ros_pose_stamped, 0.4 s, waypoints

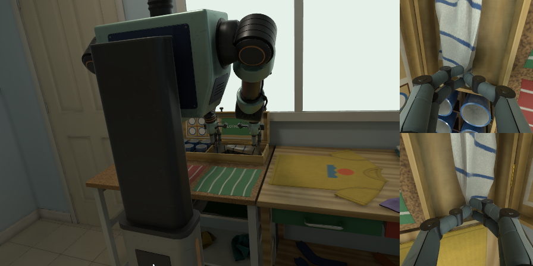R 664 -98 77, 27 4 -96, 96 1 27, 0, tips 0 -1 142, 12 13 145, -12 15 145. L 662 110 76, 27 -3 -96, -96 -1 -27, 0, tips 0 4 142, 12 -12 144, -12 -8 146. Base. Camera -658 -391 599, 87 39 -30, 38 -92 -10
right_pose: {position: {x: 0.6640, y: -0.0984, z: 0.0766}, orientation: {x: 0.697, y: 0.705, z: 0.108, w: 0.082}}
right_gripper: {position: 0.0000}
right_thumb: {thumb_x: 0.0000, thumb_y: -0.0013, thumb_z: 0.1422}
right_index: {index_x: 0.0115, index_y: 0.0125, index_z: 0.1455}
right_middle: {middle_x: -0.0115, middle_y: 0.0153, middle_z: 0.1453}
left_pose: {position: {x: 0.6619, y: 0.1101, z: 0.0764}, orientation: {x: -0.702, y: 0.699, z: -0.106, w: 0.083}}
left_gripper: {position: 0.0000}
left_thumb: {thumb_x: 0.0000, thumb_y: 0.0044, thumb_z: 0.1422}
left_index: {index_x: 0.0115, index_y: -0.0117, index_z: 0.1442}
left_middle: {middle_x: -0.0115, middle_y: -0.0084, middle_z: 0.1457}
base: {forward: 0.0000, left: 0.0000, turn_left: 0.000}

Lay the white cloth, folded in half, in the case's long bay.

right_pose: {position: {x: 0.6464, y: -0.0984, z: 0.0589}, orientation: {x: 0.699, y: 0.707, z: 0.089, w: 0.065}}
right_thumb: {thumb_x: 0.0000, thumb_y: 0.0158, thumb_z: 0.1319}
right_index: {index_x: 0.0115, index_y: -0.0042, index_z: 0.1383}
right_middle: {middle_x: -0.0115, middle_y: -0.0004, middle_z: 0.1391}
left_pose: {position: {x: 0.6446, y: 0.1101, z: 0.0596}, orientation: {x: -0.705, y: 0.701, z: -0.089, w: 0.065}}
left_thumb: {thumb_x: 0.0000, thumb_y: -0.0122, thumb_z: 0.1327}
left_index: {index_x: 0.0115, index_y: -0.0001, index_z: 0.1391}
left_middle: {middle_x: -0.0115, middle_y: 0.0100, middle_z: 0.1370}
